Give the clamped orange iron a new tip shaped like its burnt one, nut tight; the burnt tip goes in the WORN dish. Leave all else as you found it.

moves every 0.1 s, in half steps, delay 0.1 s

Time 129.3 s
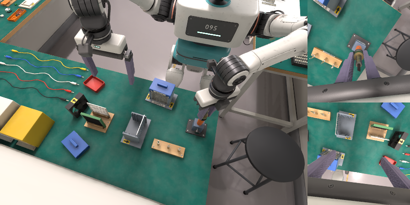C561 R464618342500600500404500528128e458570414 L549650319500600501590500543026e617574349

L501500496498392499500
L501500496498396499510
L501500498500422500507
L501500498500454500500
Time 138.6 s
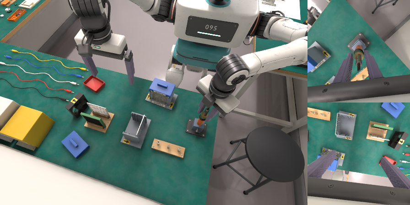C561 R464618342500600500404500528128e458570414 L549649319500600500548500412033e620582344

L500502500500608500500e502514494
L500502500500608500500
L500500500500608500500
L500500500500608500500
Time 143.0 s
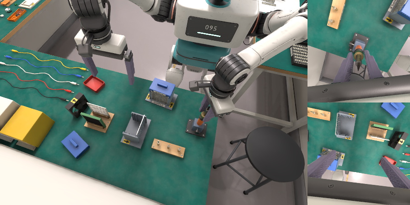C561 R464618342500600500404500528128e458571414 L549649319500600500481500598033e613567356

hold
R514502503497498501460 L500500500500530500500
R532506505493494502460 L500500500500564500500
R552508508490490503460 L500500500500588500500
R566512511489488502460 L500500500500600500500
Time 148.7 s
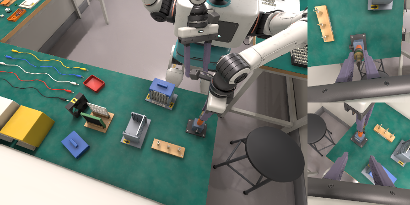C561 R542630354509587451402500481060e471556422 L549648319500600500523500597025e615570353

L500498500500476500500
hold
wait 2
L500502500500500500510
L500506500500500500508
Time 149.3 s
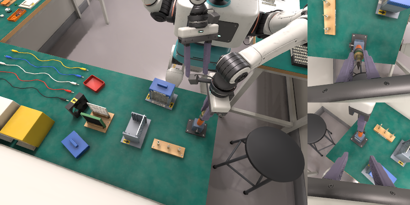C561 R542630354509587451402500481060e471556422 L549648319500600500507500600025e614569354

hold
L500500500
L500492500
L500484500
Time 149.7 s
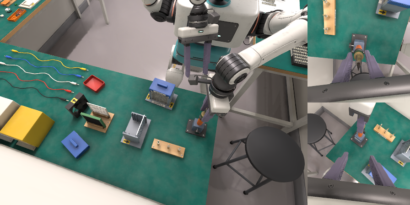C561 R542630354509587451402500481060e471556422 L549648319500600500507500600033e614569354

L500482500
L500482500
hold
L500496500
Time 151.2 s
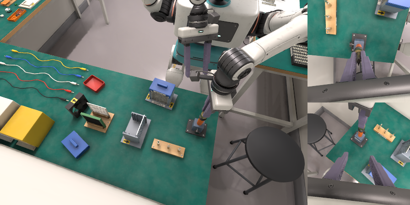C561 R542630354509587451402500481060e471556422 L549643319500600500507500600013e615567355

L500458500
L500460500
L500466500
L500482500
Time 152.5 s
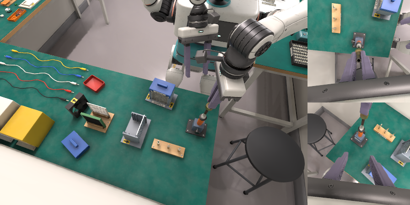C561 R542630354509587451402500481060e471556422 L549624319500600500507500600013e613564358

R506490464 L545452474e517492506
R513480439e524500468 L565476461e534496499
R517474417e532502456 L574494458e545500493
R519472409e537506449 L573502460
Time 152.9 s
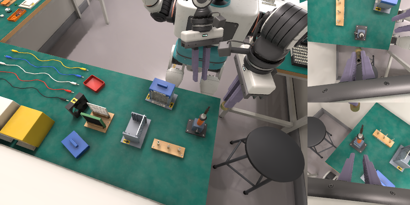C561 R544626344509587451402500481024e474556417 L560615313500600500507500600013e616563359

R518474413e536510451 L566502464
R513478433e529510461 L550502473
R507484456e519506475 L532502482
R504492478 L515500493
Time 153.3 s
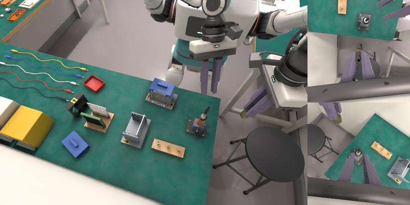C561 R547621327509587452402500481024e481558406 L573616306500600500507500600013e625564358

hold
hold
hold
L498500499
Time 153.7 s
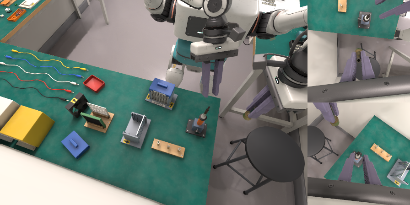C561 R548621325509587451402500481024e483558405 L574616305500600500507500600013e626564357

hold
R501506498
R500516494
R502534488
R504554482
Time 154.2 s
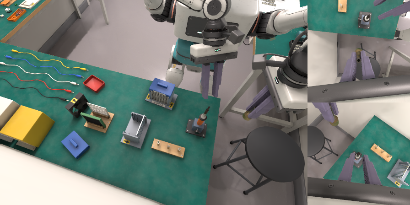C561 R548623324509587451402500481024e483559404 L574616305500600500507500600013e626564357

R504564478
R505564474e511516474
R504554476e514512477
R504538482
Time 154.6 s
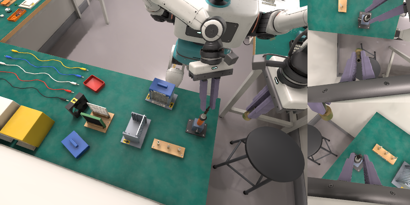C561 R549637319509587451402500481024e485562399 L574616305500600500507500600013e626564357

R501520490
R499508496
hold
hold
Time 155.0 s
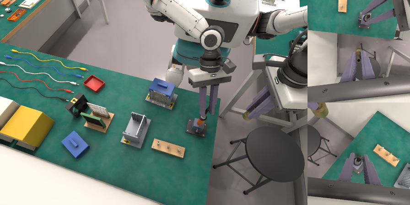C561 R549641317509587451402500481024e486564396 L574616305500600500507500600013e626564357

R502498501500500500476
hold
R500500500
hold
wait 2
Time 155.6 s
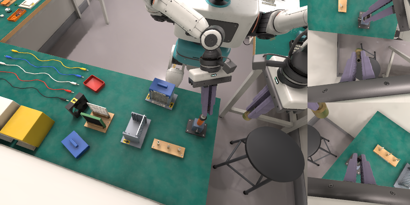C561 R549641317509587451402500481009e486564396 L574616305500600500507500600013e626564357

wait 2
R500486500
R500470500
R500454500
R492450504500502500500
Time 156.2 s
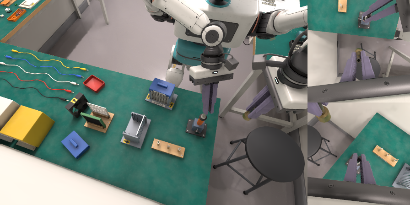C561 R549638317509587451402500481009e486564396 L574616305500600500507500600013e626564357

R462460516506510500500
R431478533513518500500e470488532
R413498543516524502500e462490535
R404510549518526502500e458498534
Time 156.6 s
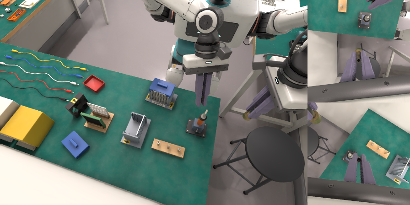C561 R539629322505589455400501490009e482561401 L574616305500600500507500600013e626564357

R402512548518528502500e456504535
R402512548519528500500e456506535
R404512549520526498500e456508535
R404512549520526498500e456512535
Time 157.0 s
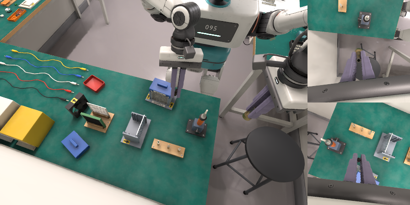C561 R517632333497595468401501511009e471562410 L574616305500600500507500600013e626564357

R404512549520528498500e456516535
R404512549518528498500
R406510549517526495500e444536531
R406510549517526495500e445542529
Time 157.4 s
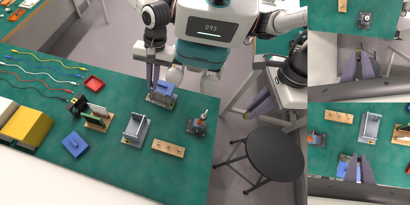C561 R496635344495598483405501532009e460566418 L574616305500600500507500600013e626564357

R407512548517528493500e448548528
R407512548517528493500
R407510548517526493500
R409510548517526493500
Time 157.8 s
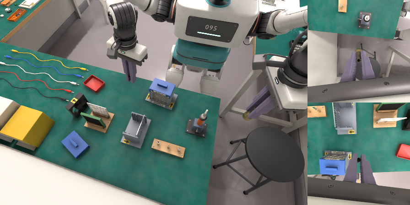C561 R475637355499600496414501551009e448576426 L574616305500600500507500600013e626564357

R409510548516526491500
R409510546514528490500e477528534
R411510547514528490500e482524532
R412510545512526489500e484526526
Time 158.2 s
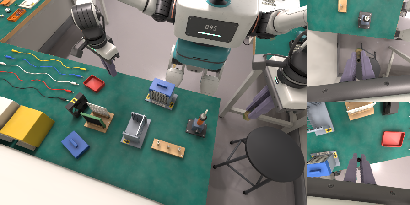C561 R454639366508599507427501568009e442584434 L574616305500600500507500600013e626564357

R413518543513526488500
R417530543513528488500
R427550538511528487500
R438566531511526487500e483548505
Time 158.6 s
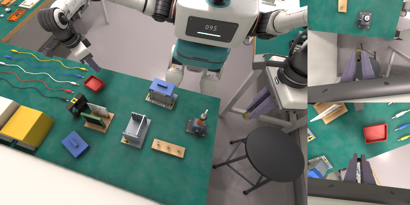C561 R436645376521597513443501582009e438591439 L574616305500600500507500600013e626564357

R451576525508524488500e485546501
R464578519506522489500e488544504
R474560512505516493500
R485540507504510495500
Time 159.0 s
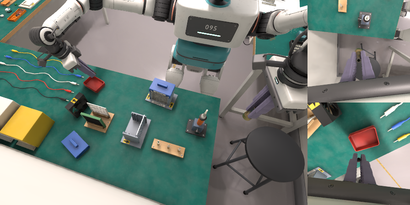C561 R426662381533593515458500591009e435601440 L574616305500600500507500600013e626564357

R493518502501504498500
hold
hold
hold
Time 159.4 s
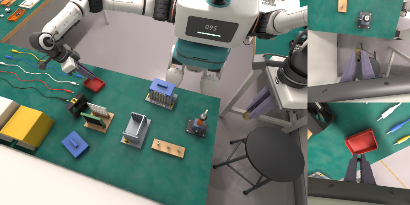C561 R424665382534593515461500592009e434603439 L574616305500600500507500600013e626564357

R499510502
R499524504
R497538503
R494548504
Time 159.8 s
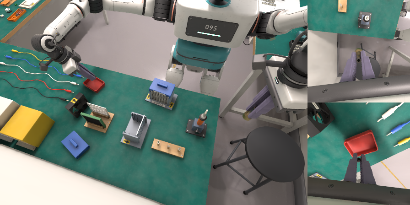C561 R424669382534593514461500592009e434604440 L574616305500600500507500600013e626564357

R495546502
R497538501
R500530500
R500524500500500500511
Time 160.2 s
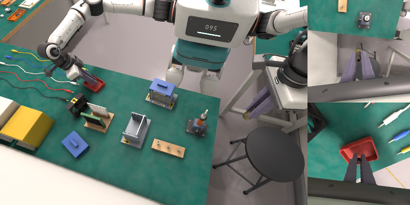C561 R423678383534593515461500592009e434607439 L574616305500600500507500600013e626564357

R500512500
hold
hold
hold
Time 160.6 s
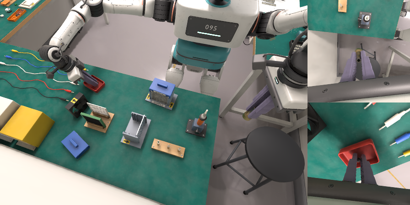C561 R423680383535593515461500592020e433608439 L574616305500600500507500600013e626564357

hold
hold
hold
R500484500
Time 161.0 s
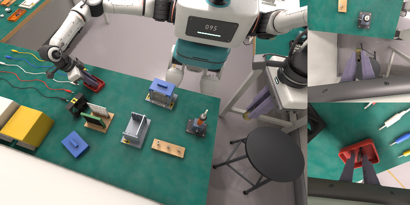C561 R423680383534593515461500592020e433608439 L574616305500600500507500600013e626564357

R500464500
R500438500
R500418500
R501404498
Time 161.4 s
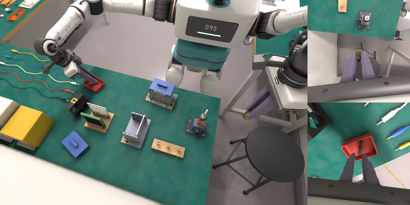C561 R423670383534593514461500592020e434606440 L574616305500600500507500600013e626564357

R506402494499496502500
R524416479497488508500
R543436462495480513500
R554466449492476516500
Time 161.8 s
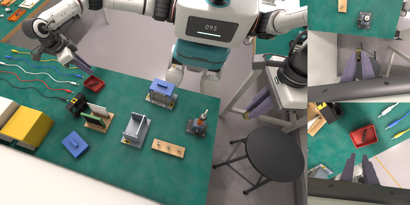C561 R427650379530594515455500589020e435600438 L574616305500600500507500600013e626564357

R558492444490472516500
R559502442488470515500
R562504439486472516500e511478474
R562504439486472516500e514476473
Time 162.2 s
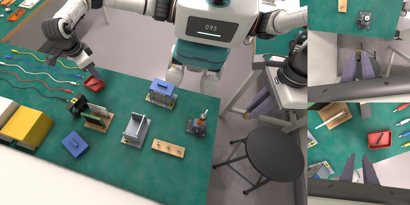C561 R440648367514598512437500578020e437596433 L574616305500600500507500600013e626564357

R562504439485472514500e513482469
R562506439483472511500e513484469
R562504439483470511500
R563502437483470511500
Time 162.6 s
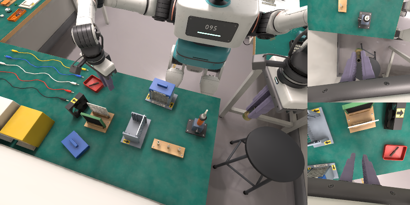C561 R454649353501600502422500562020e440591426 L574616305500600500507500600013e626564357

R564504438481472510500
R565502436480472510500
R565502436480472508500e520486469
R565502436480470508500e521486469
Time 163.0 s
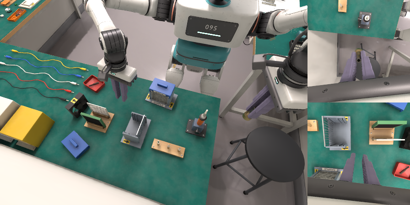C561 R468649339494599487410500543020e444588418 L574616305500600500507500600013e626564357

R564502438478470507500
R567500437479472505500
R569500437480472503500
R569502437478472501500
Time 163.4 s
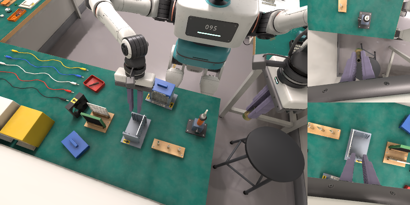C561 R483650324493595471402499522020e449586410 L574616305500600500507500600013e626564357

R567502437478472501500e519502471
R566500440478472501500e521500471
R562498445481474500500
R546500459485480499500
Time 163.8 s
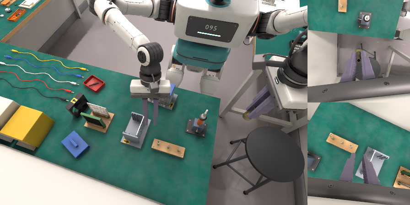C561 R498650311500590456400500500020e454587402 L574616305500600500507500600013e626564357

R529500472490488499500
R515500486494494500500
hold
hold
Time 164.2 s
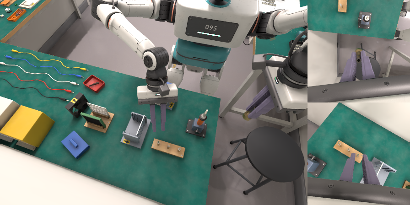C561 R504650306504587450400499492020e456588399 L574616305500600500507500600013e626564357

hold
hold
R499516497
R500536494
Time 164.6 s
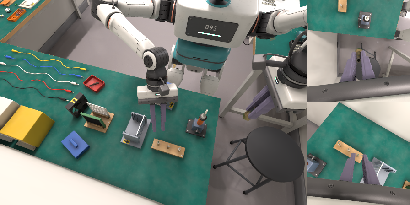C561 R504650305504586450400500492020e456588399 L574616305500600500507500600013e626564357

R501564485
R500584481
R499586478
R502578477e511530476
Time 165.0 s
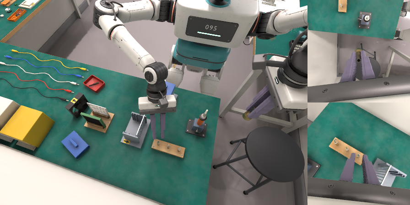C561 R504666302504587450400500492020e456594395 L574616305500600500507500600013e626564357

R503560480
R502538484
R501516492
R499504497
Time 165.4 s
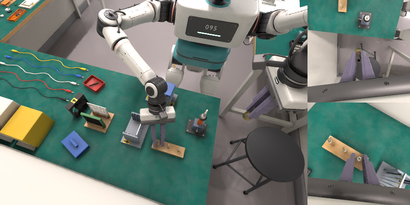C561 R504678298504587450400500492020e459600390 L574616305500600500507500600013e626564357

hold
R500500500500500500480
hold
hold
hold
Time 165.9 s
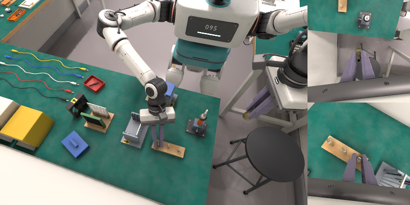C561 R504678298504587450400500492010e459600390 L574616305500600500507500600013e626564357

hold
hold
R500486500
R500470500
R500452500
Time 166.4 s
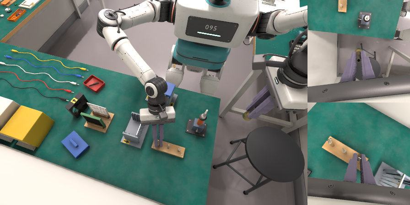C561 R504675298504587450400500492009e459600390 L574616305500600500507500600013e626564357

R501440503
R511424506
R524416511500498500500
R545422518500496500500e517458506
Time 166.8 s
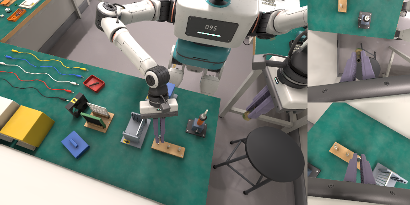C561 R506661299504586450400500492009e459594392 L574616305500600500507500600013e626564357

R559432525500494500500e523458502
R567436528500494500500e525462500
R568438530501496498500e528464499
R570438529501494498500e530464498
